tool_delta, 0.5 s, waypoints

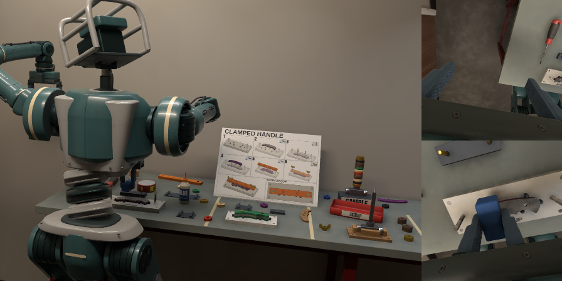R -288 509 1514, -1 100 1, 98 1 -19, 30. L -660 232 1696, 0 100 0, 98 0 -21, 110. Base. Camera 1388, 1 21 98, 100 -5 0

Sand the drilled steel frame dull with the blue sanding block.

R536522476501500499491 L500500500500500500500 B500500500
